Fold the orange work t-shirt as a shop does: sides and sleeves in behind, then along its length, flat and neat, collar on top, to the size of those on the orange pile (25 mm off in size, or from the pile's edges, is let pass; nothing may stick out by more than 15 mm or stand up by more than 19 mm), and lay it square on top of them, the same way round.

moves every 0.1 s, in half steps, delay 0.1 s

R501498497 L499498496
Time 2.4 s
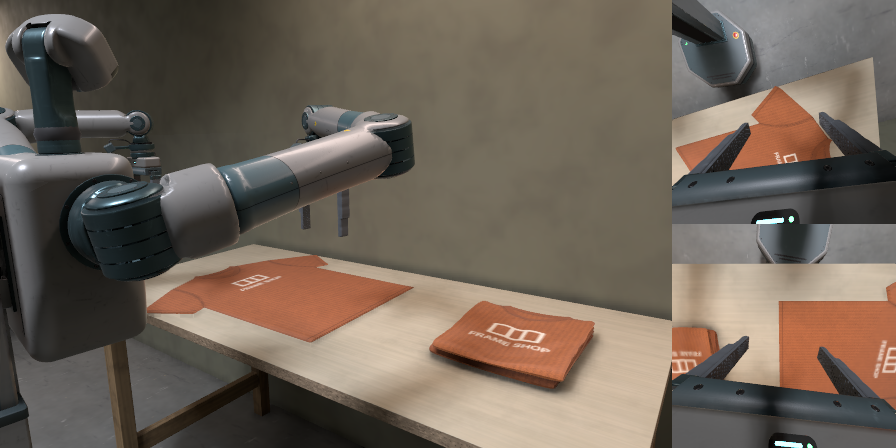C511 R493561544500600500432500573128e522507465 L365559595500600500432500573128e285493566

B500503501
B500512505
L497498499 B500525509
R492498503 B500536513
B499545517
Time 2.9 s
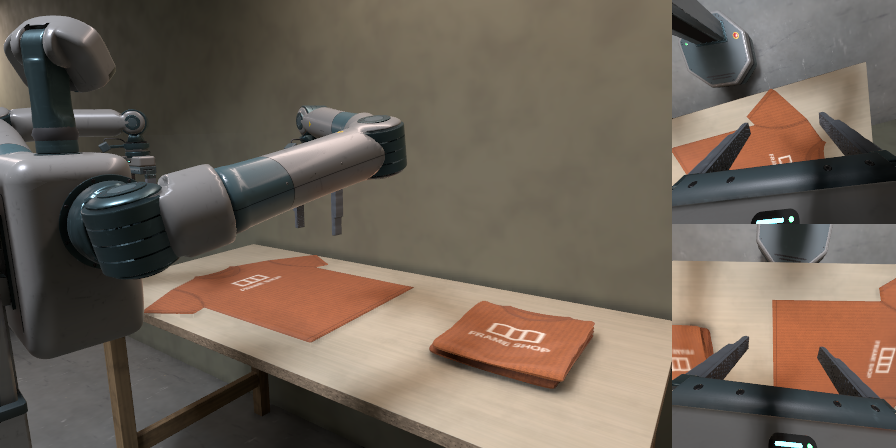C511 R487561550500600500431500572128e518507471 L358558599500600500430500572128e280493568

B499552520
B499556521
B499557522
B498556522
B499552520
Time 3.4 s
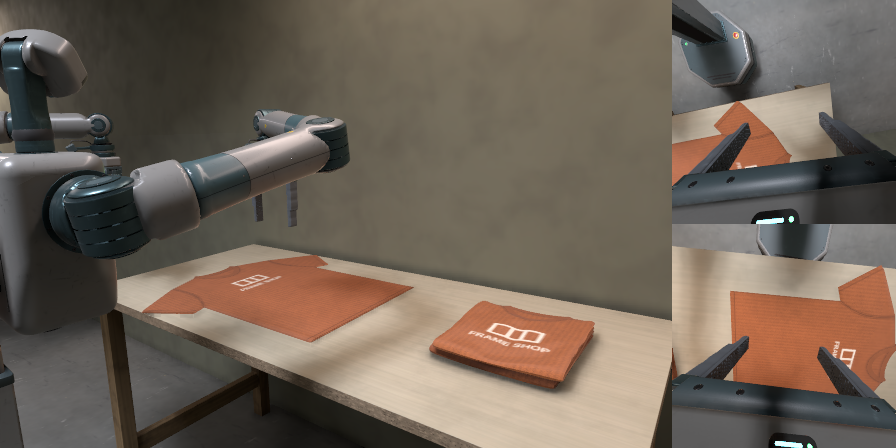C511 R452562583500600500424500566128e490507507 L320559621500600500424500565128e243493582

B499546517
B500537514
B500526510
B500513506
hold
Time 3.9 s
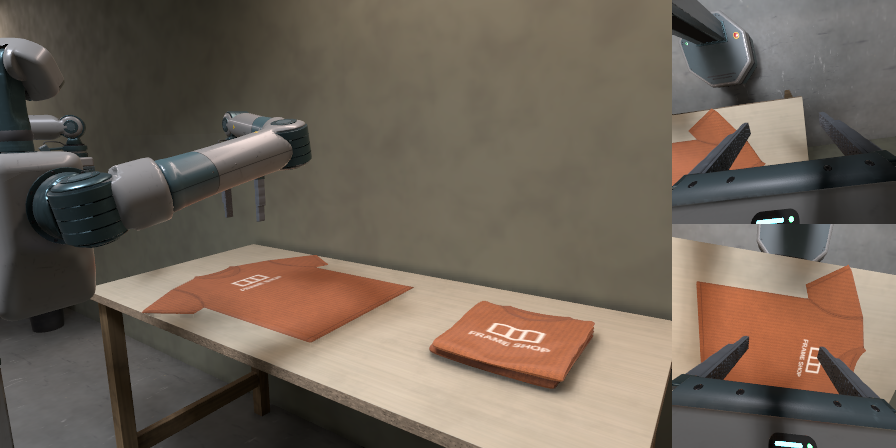C511 R432561599500600499422501562128e475507524 L298559630501600499421501562128e225492588

hold
hold
hold
hold
hold
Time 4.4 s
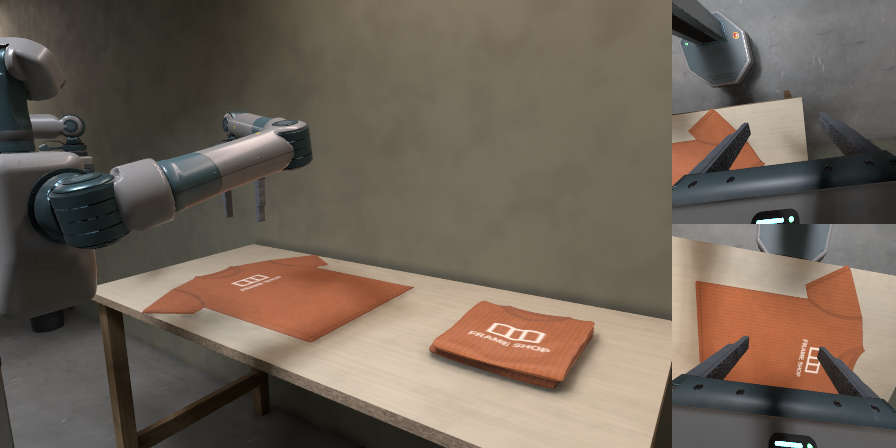C511 R433561598500600500421500562128e474507525 L299559630500600500421500562128e224493588

hold
hold
hold
hold
hold
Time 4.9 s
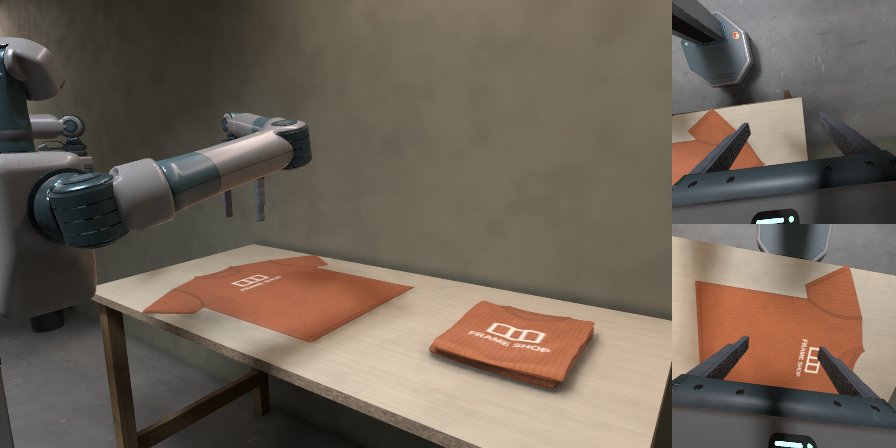C511 R433561598500600500422500562128e474507525 L299559630500600500421500562128e225493588

B501500500
B507500500
B519501499
B531501498
B541501498
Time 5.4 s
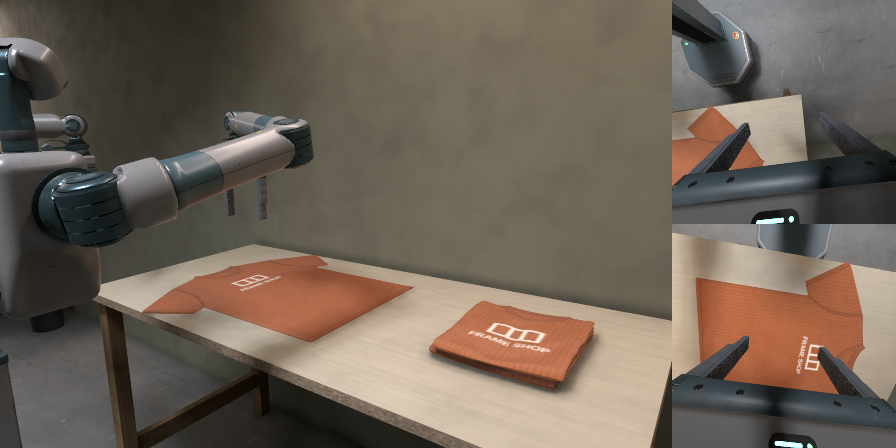C511 R437561603500600500422500562128e479507531 L303558635501600500422500562128e230493595

B546502498
B547502498
B542502498
R496492491 B533501499
B522501499
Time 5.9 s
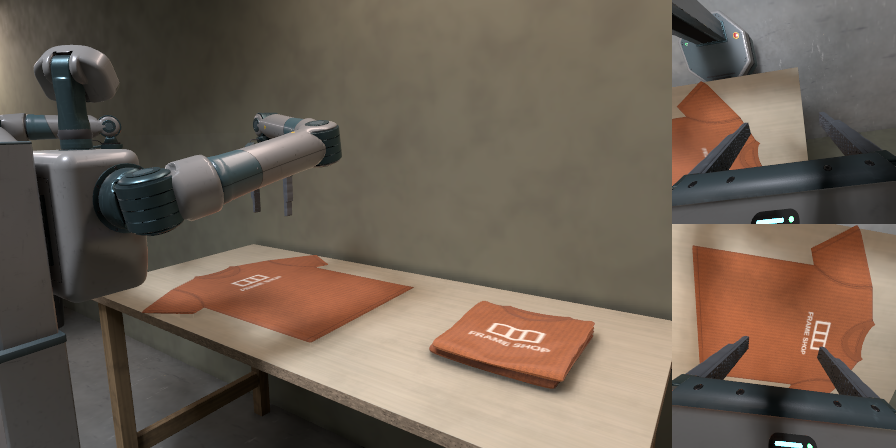C511 R453562623500600499422500563128e493507548 L319559655500600499422500563128e244493614

hold
hold
hold
hold
hold
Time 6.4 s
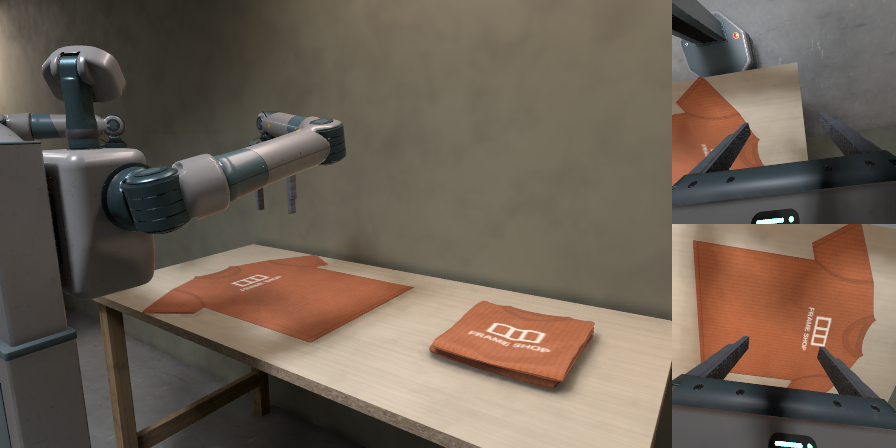C511 R453561623500600500422500563128e494507550 L320558656500600500422500563128e245493616

hold
hold
hold
hold
hold
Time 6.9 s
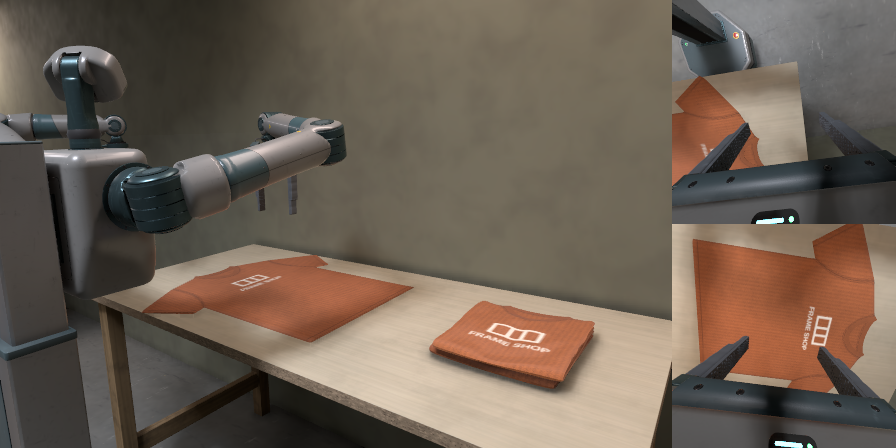C511 R454561624500600500422500563128e494507550 L320559657500600500422500563128e245493616

hold
hold
R501494497 L501494497
R499482496e498486504 L499482496e502484503
R499464496e498468504 L499464496e502466503
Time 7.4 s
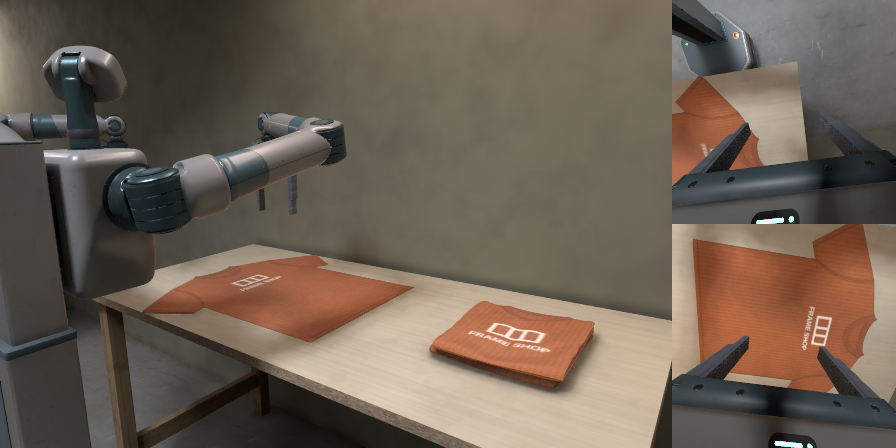C511 R454561624500600500422500563128e494506550 L320558657500600500422500563128e245492616

R499446496e498452504 L499446496e502450503
R501434497e495442503 L499434496e504440502
R501432497e495440503 L499430496e504438502
R501436497e495442503 L501436497e504440502
R501442497e498446504 L501440497e504444502
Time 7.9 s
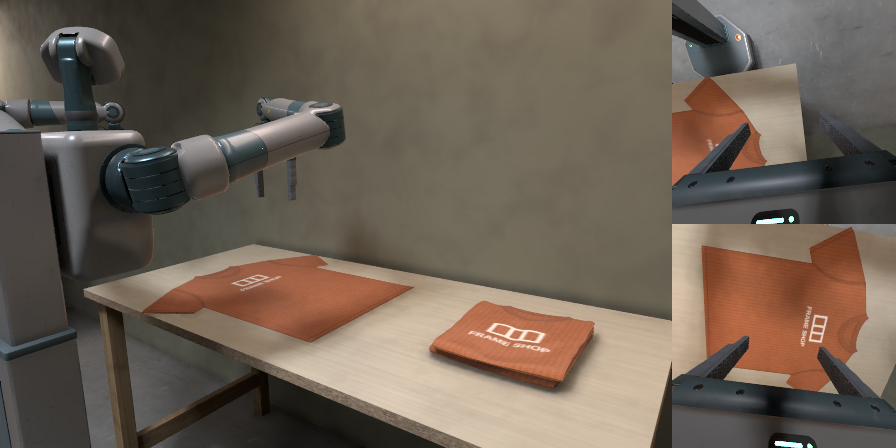C511 R454548624500600500422500563128e494494550 L320545656500600500422500563128e245480615

R501448497e498450504 L501446497e502448503
R501452497e498452504 L501450497e502450503
R499462496e499460503 L499462496e502458506
L499476496
hold
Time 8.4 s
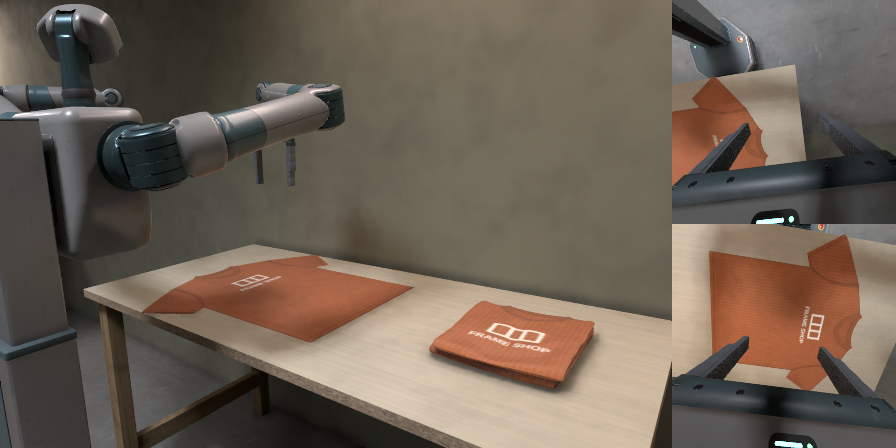C511 R454539624500600500422500563128e494484550 L320536656500600500422500563128e245471616

R501496497
hold
hold
hold
hold
L499498498
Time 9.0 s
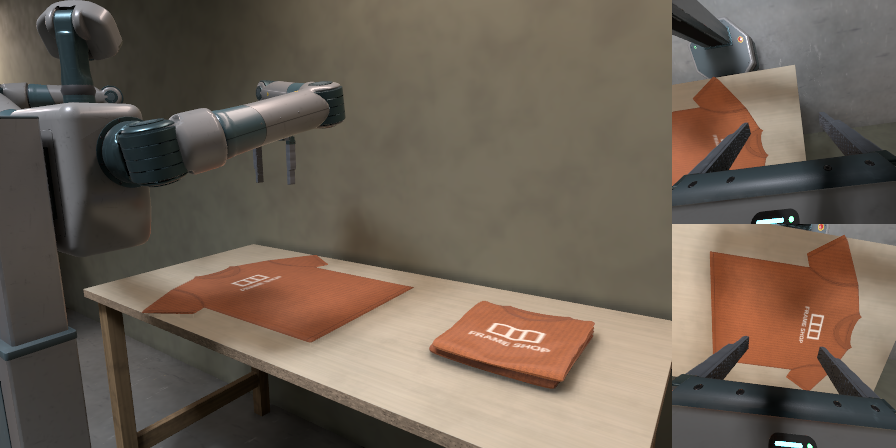C511 R454539624500600500422500563128e494484550 L320536656500600500422500563128e245470616

L498500501
L499506506501502497500
L498510511498502494500
L498516518497504492500
L496522524498504489500
L498530530497506488500
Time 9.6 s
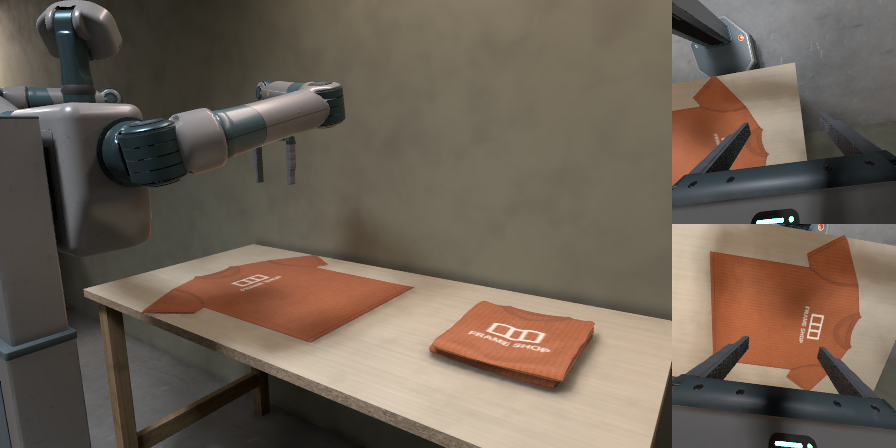C511 R454539624500600500422500563128e494484550 L320538659504600499423504564128e244475617

L501538535497508485500e491570520
L503546541497510485500e495580525
L507554543497512485500e500588529
L511564546496514483500e506594532
L519572547496516483500e514602536
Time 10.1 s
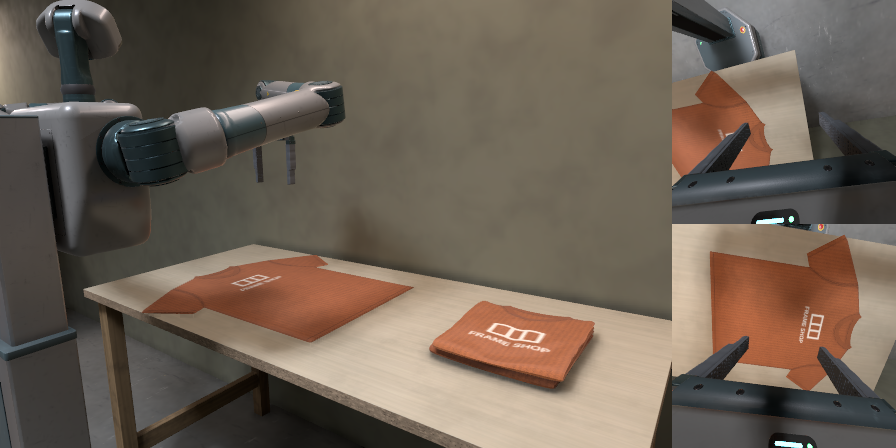C511 R454539624500600500422500563128e494484550 L320548668514599495429514569128e243491621

L529582548498520482500e525608541
L539588549498522482500e532616546
L551596548498526482500e543616548
L564598547499530484500e558610553
L579600544500534486500e572606556
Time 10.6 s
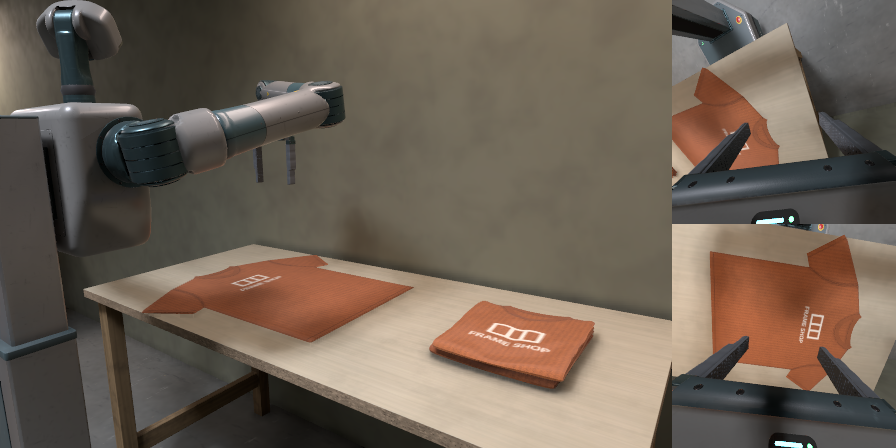C511 R454539624500600500422500563128e494484550 L328567679526596488443525578128e249513630

L593598540502536489500e587598560
L606596534503540491500e599590560
L615592530506542491500e608580559
L623586525507544493500e620568560
L628578521509546496500e628556557
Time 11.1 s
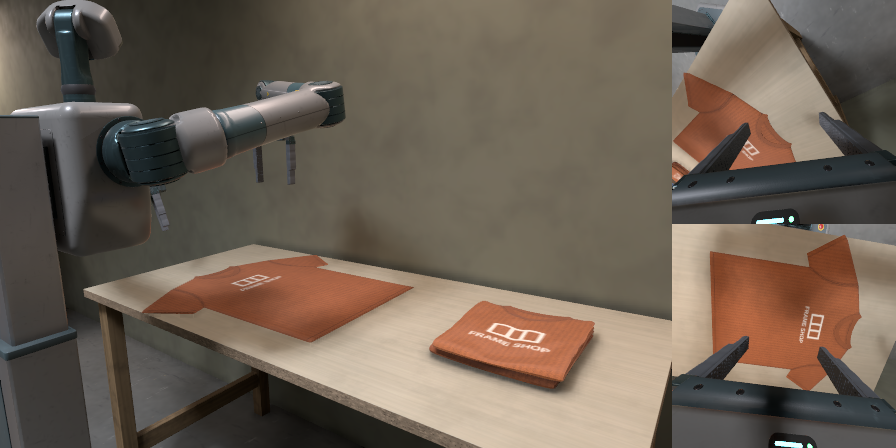C511 R454539624500600500422500563128e494484550 L348588688530593481470529591128e269532642

L633566518511548498500e636542555
L635554517514550500500e638528551
L633544514516552502500e642516546
L629532514518552502500e640504540
L623520513520550506500e639494534
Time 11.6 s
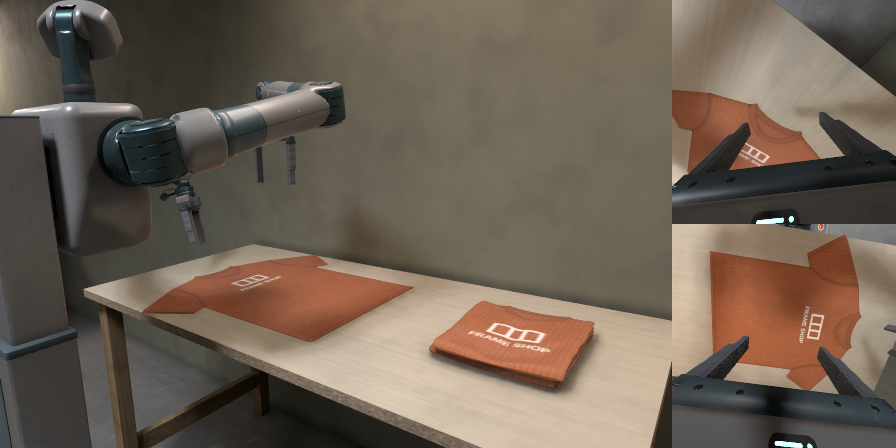C511 R454539624500600500422500563128e494484550 L376602692523595477505522597128e298538653

L616510513520548506500e636486529
L607502514522546507500e628482521
L598494515522542507500e621476517
L589486516521540510500e614470510
L579480515521536510500e605464508
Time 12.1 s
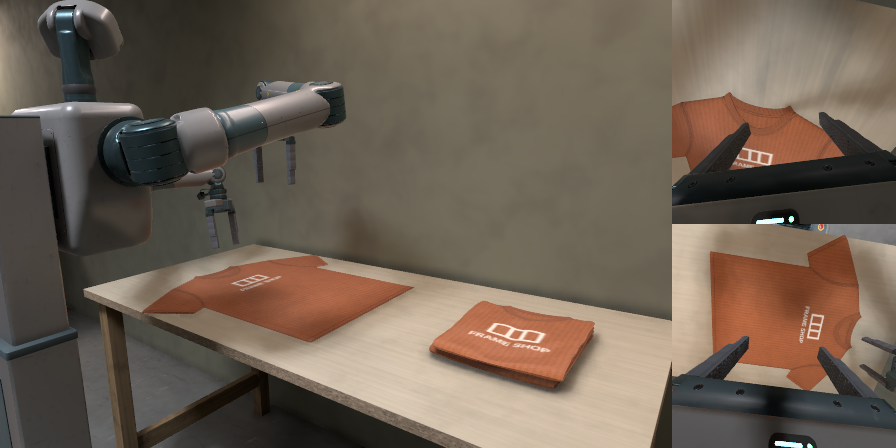C511 R454539624500600500422500563128e494484550 L399604696511598485538510592128e323533657

L569478515520534509500e593466504
L561476513517530508500e583470499
L551476512514524507500e574474497
L540478510514520507500e563476497
L532480508510516505500
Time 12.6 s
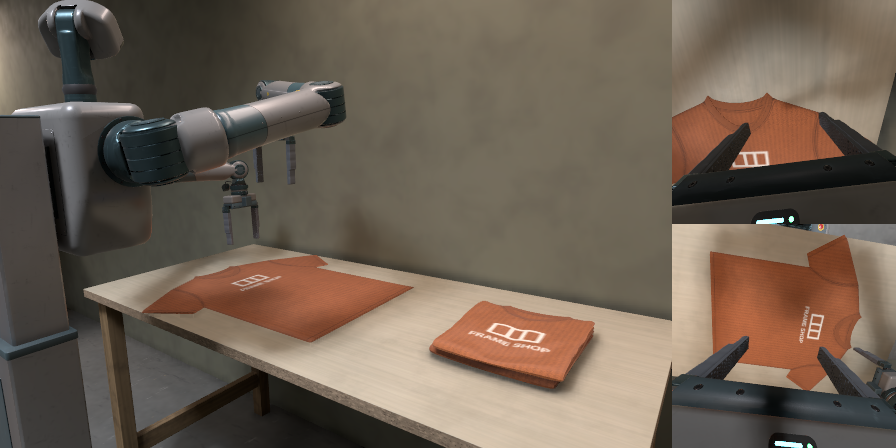C511 R454539624500600500422500563128e494484550 L413600699503600495557502582128e339527658

L522484505509512503500
hold
L504494499
hold
hold
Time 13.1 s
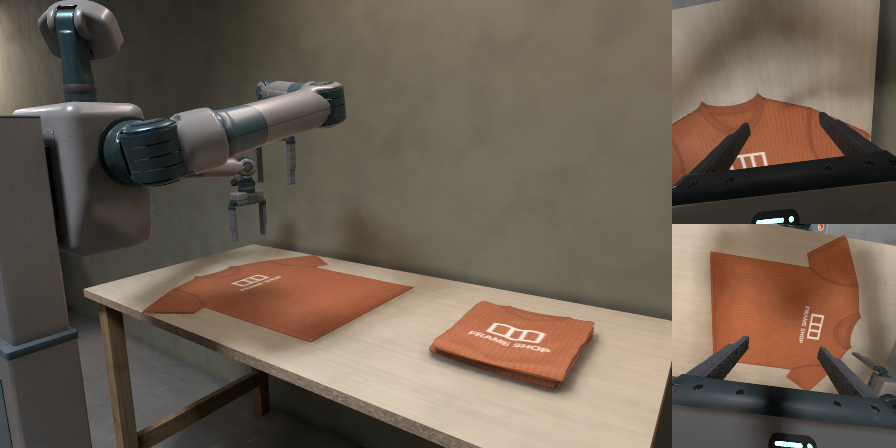C511 R454539624500600500422500563128e494484550 L417598701500600500563500578128e342525658

hold
hold
hold
L500496493
L500494493
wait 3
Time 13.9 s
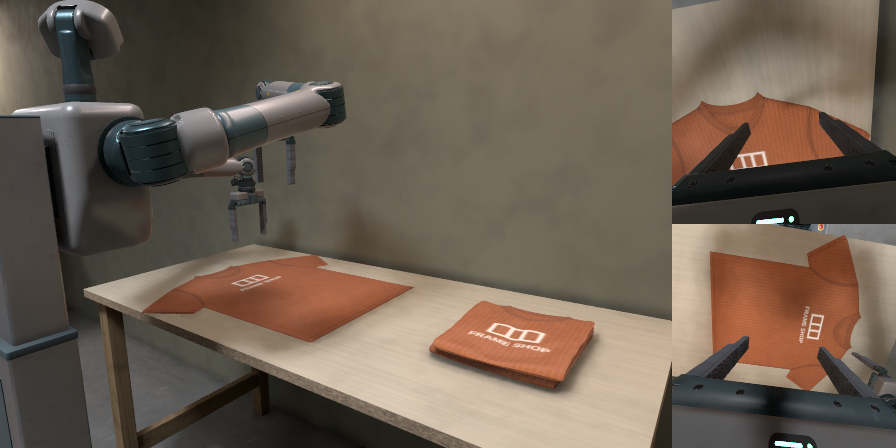C511 R454539624500600500422500563128e494484550 L417597700500600500563500578128e342525658

R502500496500502500497 L499498496500500500497
R516512492500508500500 L499500496
R532526486500516500493 L499502496500500500494
R547538484500522500500 L501504497
R556544483500528500495 L501506497500500500495
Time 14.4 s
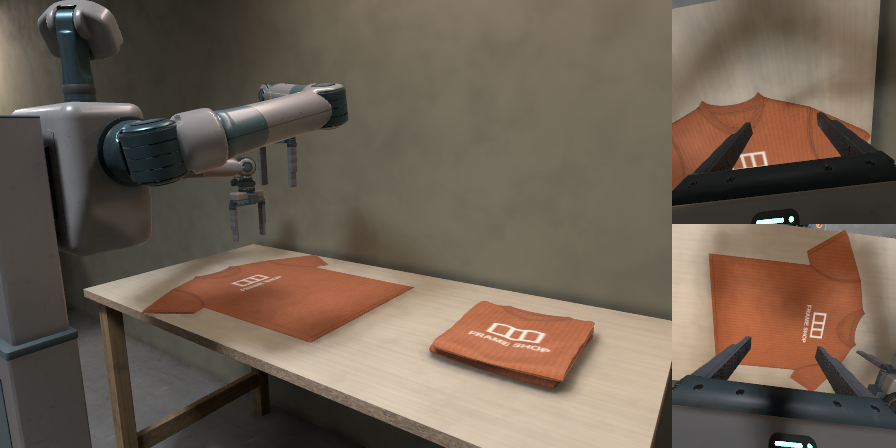C511 R458542623500600500427500568120e497486548 L417598700500600500563500578121e342525658

R562550481500532500500 L501508497
R565556479500534500495 L501510497500500500495
R570558479502536499500 L501510497
R574562478502538499493 L501510497500500500493
R579566475502540499500 L501512497
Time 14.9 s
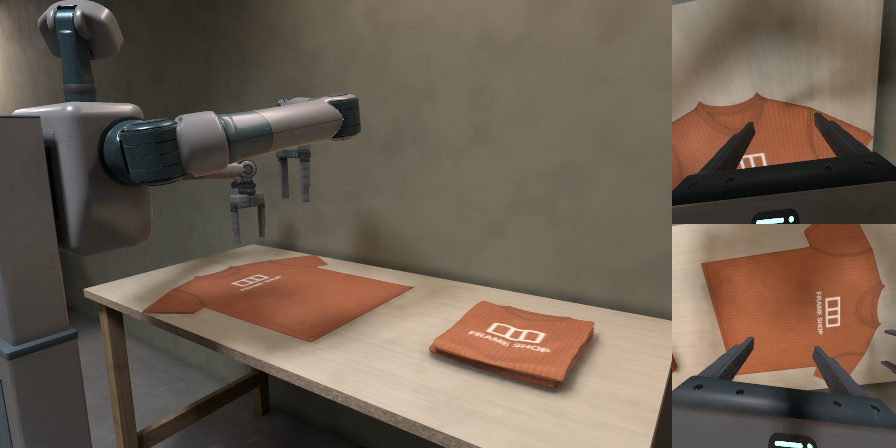C511 R472554619500600500446500584103e504493540 L417601700500600500563500578104e343527657

R582568475500542500494 L501512497501500502493
R585570473500544500500 L501514497
R586570475500544500493 L501514497500500500493
R588574474500546500500 L499514498
R588574474502546499494 L499514498500500500493
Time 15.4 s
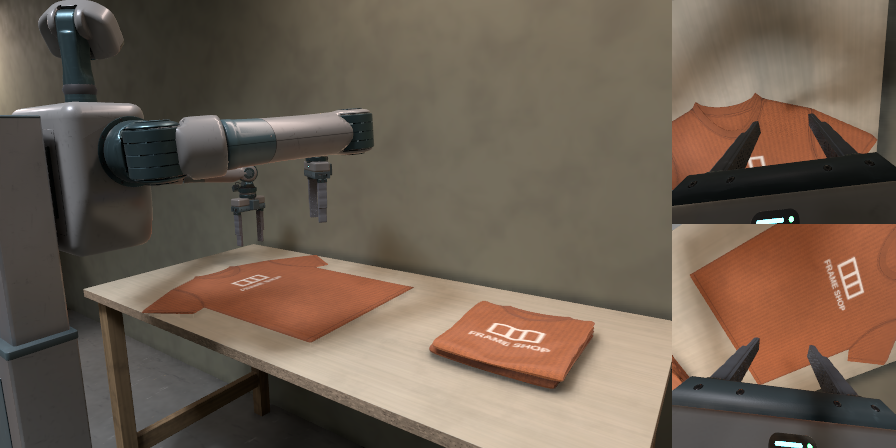C511 R490570614500600499476501597090e511502532 L417604700500600500563500578090e344528657

R588574474502546499500 L499514498
R590574473502546499493 L499516498500500500493
R588574474500546500500 L499514498
R586574475500544500494 L499514498502500499494
R585572476502544499500 L499514498
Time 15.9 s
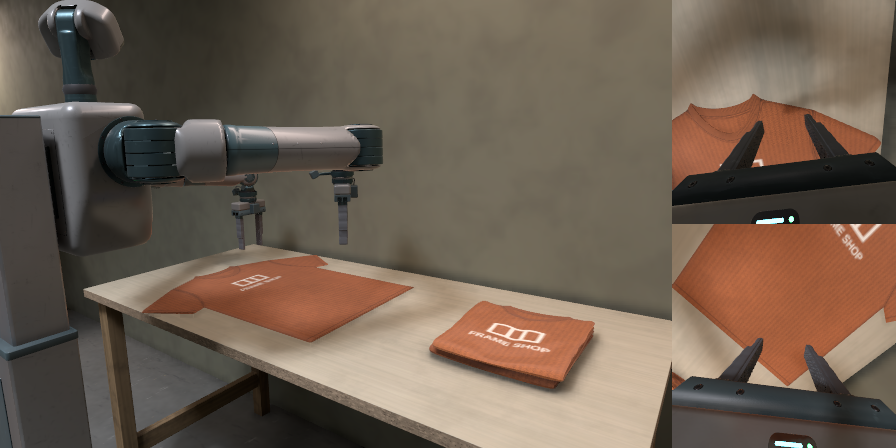C511 R507584610499600500506500600070e514509525 L417607700500600499563501578069e344530656

R585570476501544497494 L499514498500500500494
R581568478501542497500 L499512498
R578566478500540500495 L499512498500500500495
R574562478502538499500 L499512498
R571558477502538499496 L499512498500500500496
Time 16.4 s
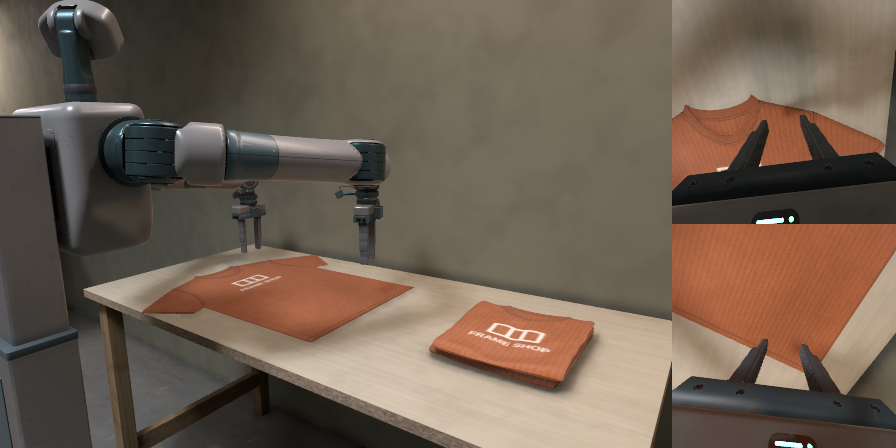C511 R526601605499600500539501592060e515519522 L417611701500600500563500578059e345532656

R565554479501534497500 L501510497
R562552481501532497496 L499508496500500500497
R554546484501528497500 L499506498
R548540486500526500500 L497506499
R531524489
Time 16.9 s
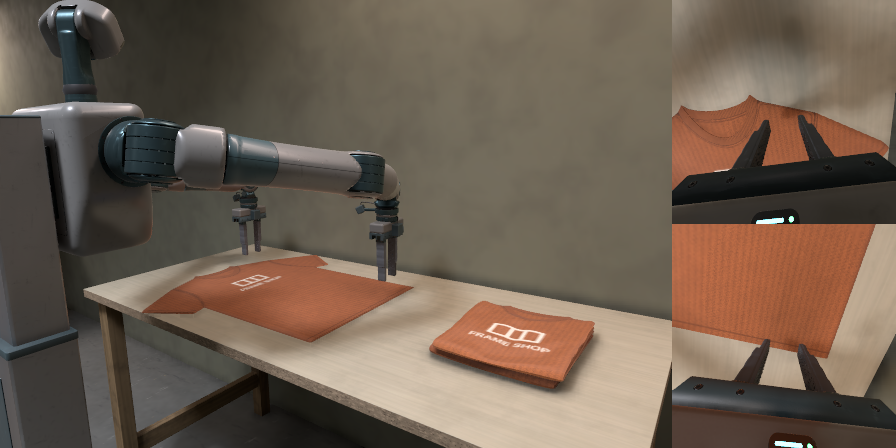C511 R539612602500600500560500580052e514525522 L418613701500600500563501578052e346533655

hold
R503502498
R499498498501502497500
hold
hold
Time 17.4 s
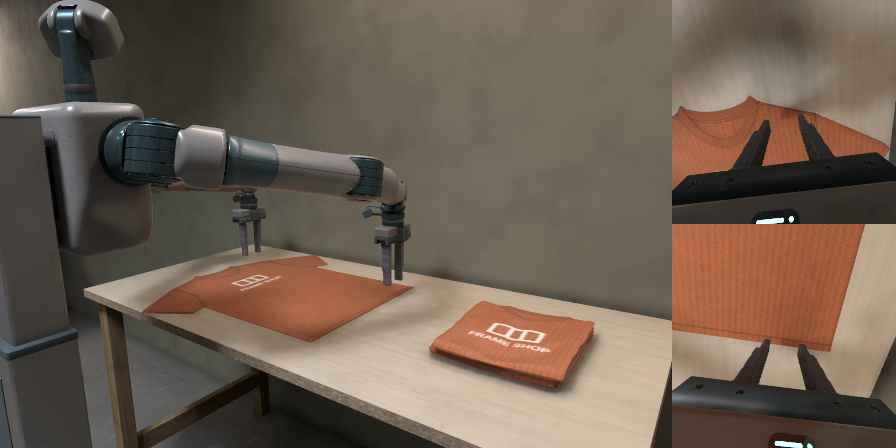C511 R541614601500600500563500578052e514526522 L418614701500600500563500578052e346533655

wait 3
R498494497
hold
hold
R496498498
hold
hold
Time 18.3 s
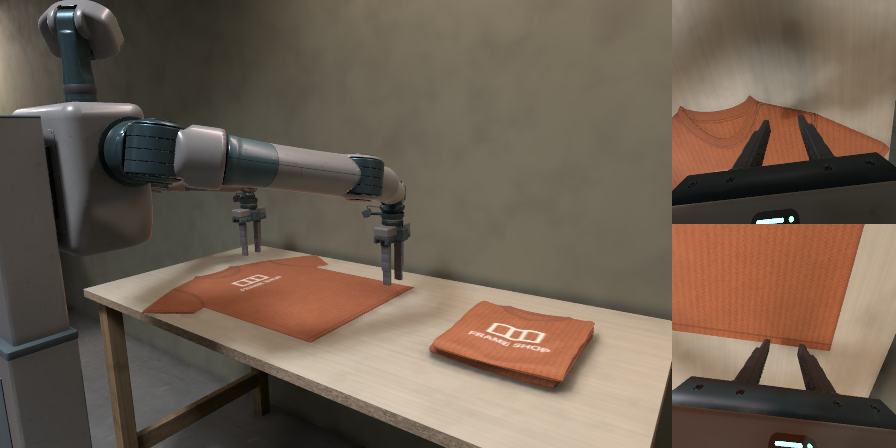C511 R541614601500600500563500578052e514526522 L418614701500600500563500578052e346533655

hold
R499502498 L498502497
R499508498 L498508497
R497516499 L498518497
R497524499 L499524498
R497530499 L499530498
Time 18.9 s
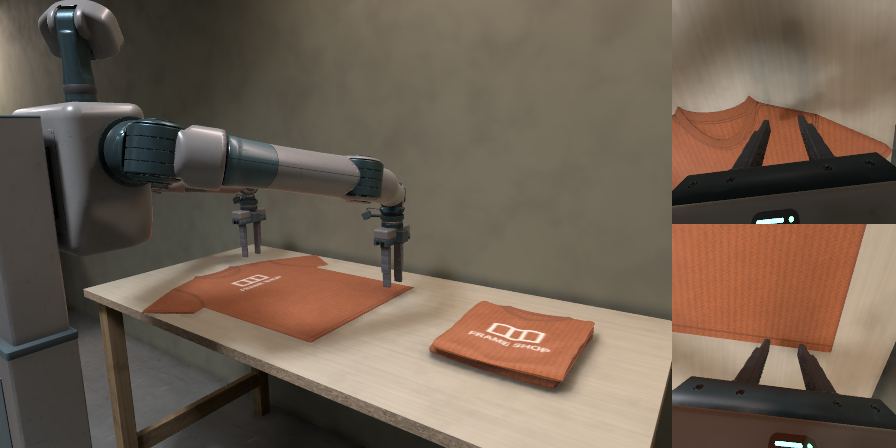C511 R541616601500600500563500578052e513527523 L418616701500600500563500578052e346535655

R497534499 L498534497
R494534499 L498534497
R496532498 L499532496
R496524498 L501524497
R497516499 L499518496
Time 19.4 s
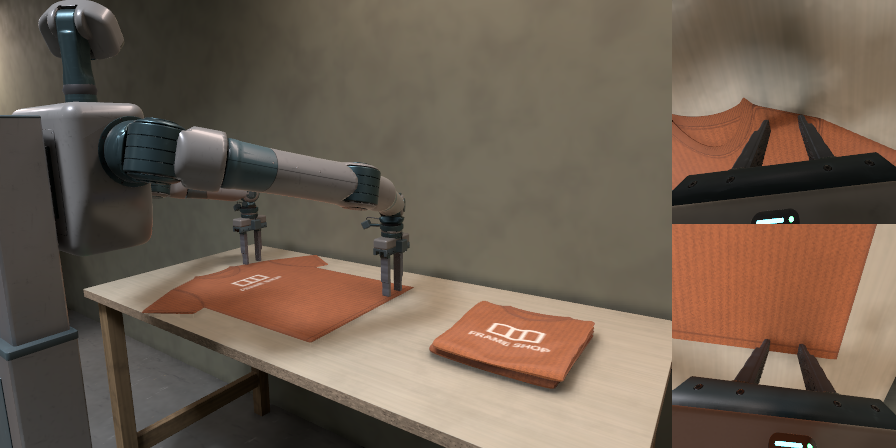C511 R541623601500600500563500578052e512531524 L418623700500600499563501578052e348538654

R497508499
hold
hold
R499502498500500500495 L499502498500500500495
hold
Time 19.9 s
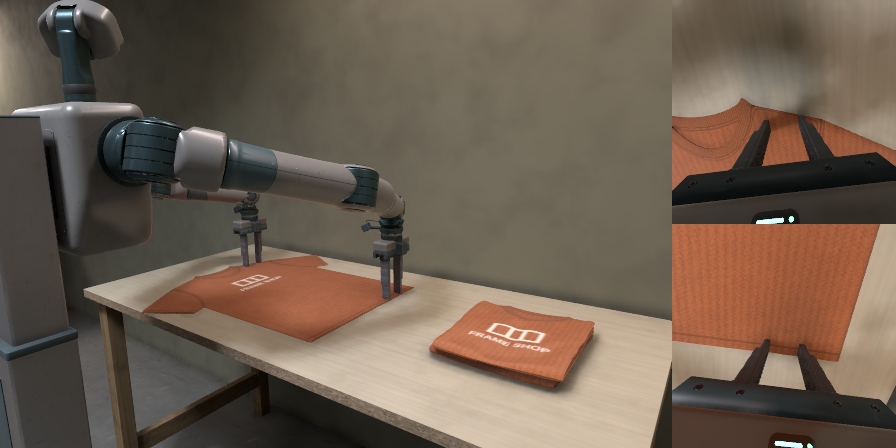C511 R541624602500600500563500578047e511532525 L418624700500600500563500578047e349539653

hold
hold
R498502497500500500495 L499502498500500500495
hold
R498500497500500500495 L498502497500500500495
hold
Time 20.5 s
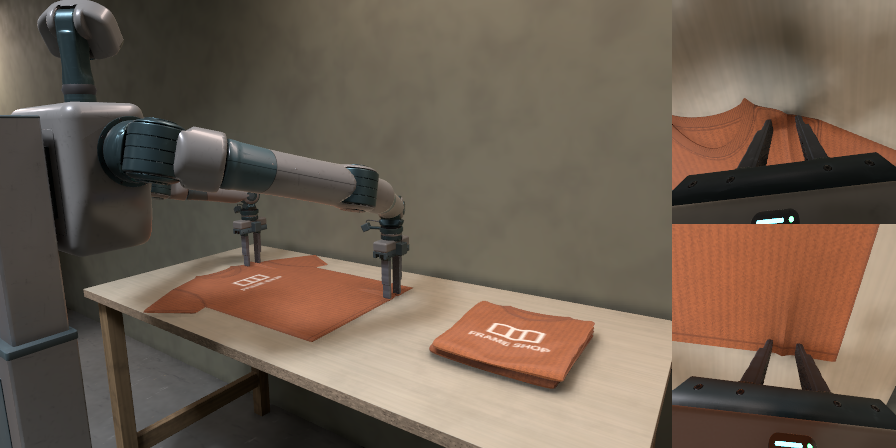C511 R541624602500600500563500578037e511532525 L418624700500600500563500578037e349539653

hold
hold
R499502498500500500495 L498502497500500500495
hold
R499502498500500500495 L497502499500500500495
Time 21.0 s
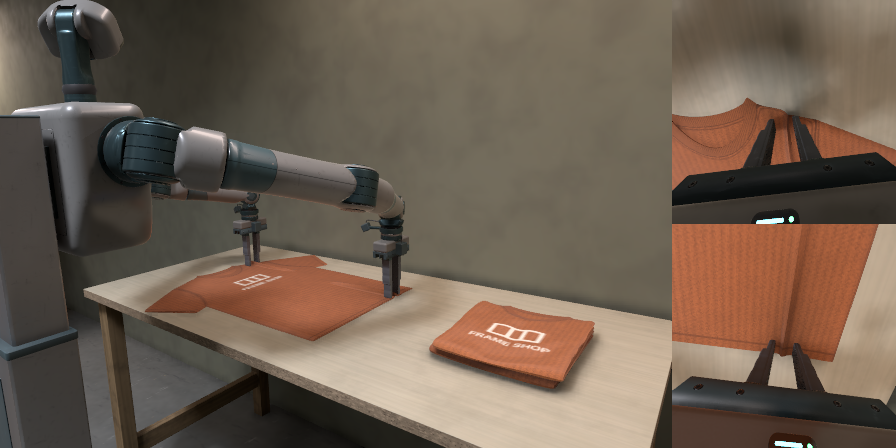C511 R541624602500600500563500578032e511532525 L418624700500600500563500578032e349539653

hold
L497502499500500500497
hold
hold
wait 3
L498502497501500502503
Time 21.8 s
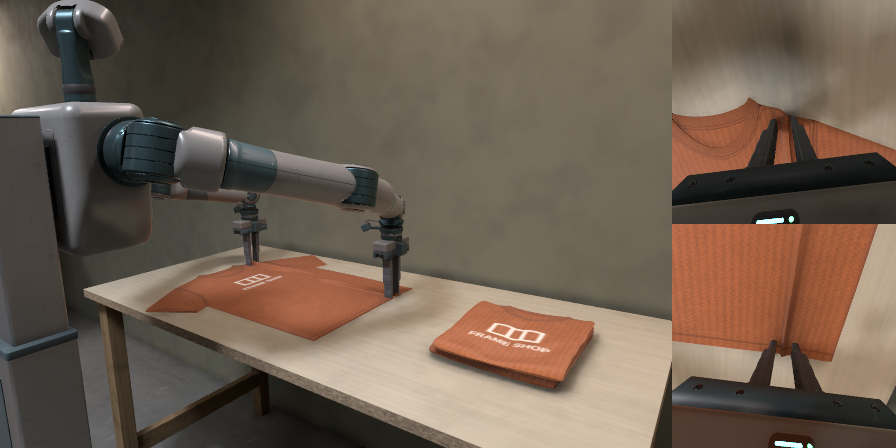C511 R541624602500600500563500578027e511532525 L418624700500600499563500578025e349539653

hold
hold
L497502499500500500497
hold
hold
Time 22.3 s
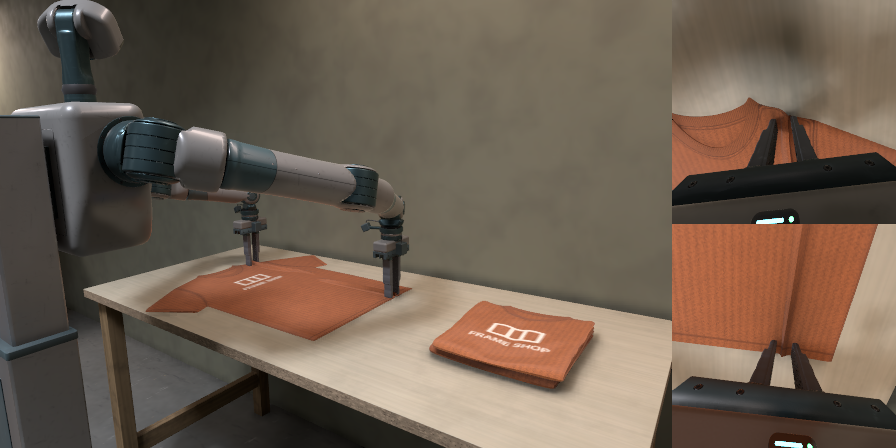C511 R541624602500600500563500578027e511532525 L418624700500600500563501578025e349539653

hold
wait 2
L498502497500500500503
hold
L496502498500500500497
hold
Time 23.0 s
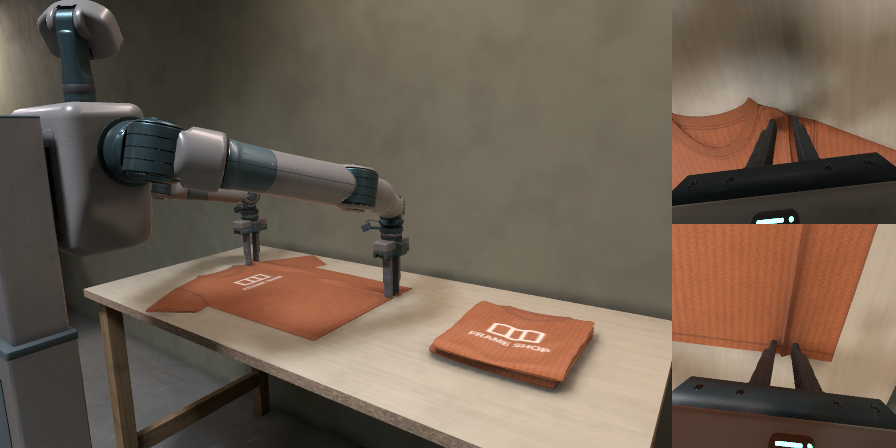C511 R541624602500600500563500578027e511532525 L418624700500600499563501578028e349539653

hold
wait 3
L499502498501500502503
hold
hold
hold
